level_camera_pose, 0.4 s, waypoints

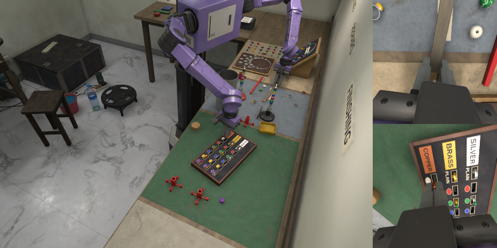R 184 859 802, 0 100 0, 73 0 -69, 5. L 564 914 1282, -15 97 -21, -81 0 58, 19. Base. Camera 930, -1 70 71, 100 1 0
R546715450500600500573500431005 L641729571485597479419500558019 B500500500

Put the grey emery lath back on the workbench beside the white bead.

R546715451500600500573500432000 L641729571485597479419500558043
